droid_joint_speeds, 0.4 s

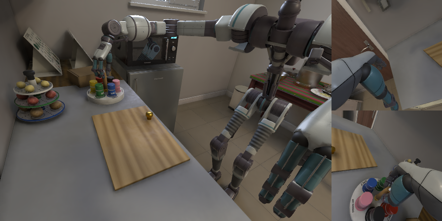R joints 83 77 -59 84 101 -56 -31, 727 -585 963, 0 -1 -100, 86 51 0, 25, tips 21 35 153, 30 80 154, 5 81 155. L joints 82 60 -42 115 56 -86 42, 721 318 1079, 0 0 -100, -100 0 0, 119, tips 22 14 152, 30 -130 154, 6 -130 154. Torso joints 454. Base. Camera 1030 312 1311, -56 -63 -53, -78 61 10

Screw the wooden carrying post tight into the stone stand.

[0.21, -0.42, 0.05, -0.74, 0.42, -1.10, -1.76, 0.79, 0.000, 0.000, 0.000, 0.000, 0.000, 0.000, 0.000, 0.000, 0.000, -0.01, 0.00, -0.01, 0.00, 0.00, 0.01, 0.00, 0.00, 0.000, 0.000, 0.000, 0.000, 0.000, 0.000, 0.000, 0.000, 0.000, 0.004, 0.000, 0.000, 0.000]
